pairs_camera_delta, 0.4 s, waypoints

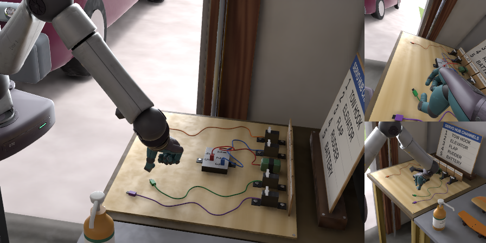R -71 122 1358, -23 80 56, 55 -37 75, 11, tips 18 28 106, 17 66 108, 6 44 74, -10 40 66, -21 39 60. Camera 833, 4 -87 -48

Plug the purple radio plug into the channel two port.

position x=-61 y=+51 z=-29 rotation rx=+10.2 ry=-18.2 rz=+8.6 grip=-1 thumb thumb_x=+0 thumb_y=-1 thumb_z=+1 index index_x=+0 index_y=+0 index_z=+0 middle middle_x=+0 middle_y=+0 middle_z=+0 ring ring_x=+0 ring_y=+0 ring_z=+0 little little_x=+0 little_y=-1 little_z=+0
